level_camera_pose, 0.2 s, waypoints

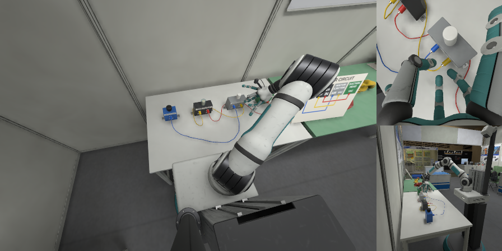R 414 663 584, -55 83 10, 83 54 12, 32, tips 0 -23 146, 112 -37 129, 17 19 147, -14 18 146, -112 -36 130. Base. Camera 776, 0 86 51, 100 0 0
R603666396445583510583554512032t500500500i500500500m500500500r500500500l500500500 B500500500

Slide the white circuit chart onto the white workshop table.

R603665396445583510583554512031i501500500m498500500l498499498
